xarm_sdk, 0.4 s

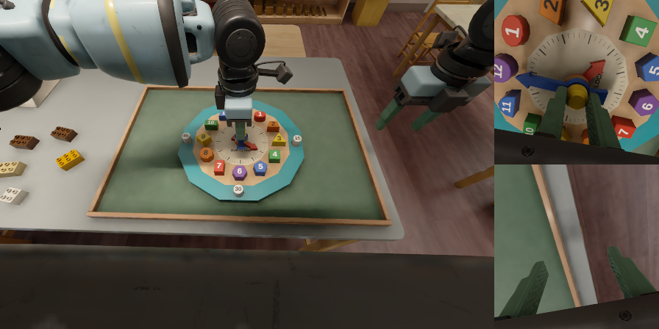R 505 -327 108, 1 -1 -100, 0 -100 1, 70. L 508 24 76, 0 0 -100, -100 -3 0, 23. Base. Head 1 60. Camera 212 2 422, 50 1 -87, 2 -100 0
right.set_servo_cartesian([505.3, -326.5, 108.5, 179.6, -0.5, -0.3])
right.set_gripper_position(538)
left.set_servo_cartesian([507.8, 24.1, 75.7, -179.9, 0.1, -88.3])
left.set_gripper_position(179)
base.move(0.0, 0.0, 0.0)
head.move(1.4, 60.0)

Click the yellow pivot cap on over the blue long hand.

right.set_servo_cartesian([506.2, -326.6, 108.1, 179.7, -0.4, -0.3])
left.set_servo_cartesian([507.9, 24.0, 58.6, -180.2, 0.2, -88.3])
left.set_gripper_position(103)
base.move(-0.1, 0.0, 0.0)
